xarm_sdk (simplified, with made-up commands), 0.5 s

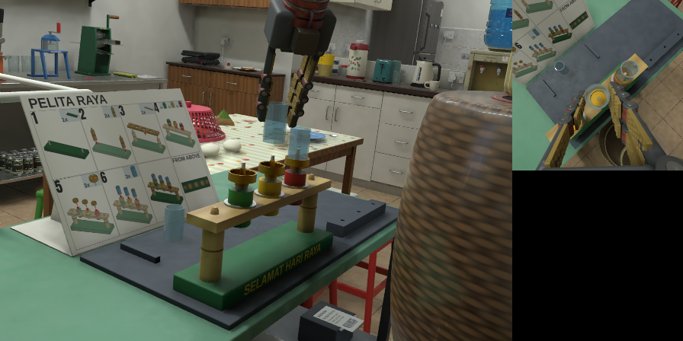R 463 -11 292, 37 -25 -89, -56 -83 1, 37. Camera -76 680 410, 62 -75 -25, -75 -65 9
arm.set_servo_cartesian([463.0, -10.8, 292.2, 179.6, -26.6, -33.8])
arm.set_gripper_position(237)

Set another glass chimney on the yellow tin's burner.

arm.set_servo_cartesian([461.9, -8.8, 270.6, 180.0, -26.5, -33.8])
arm.set_gripper_position(214)
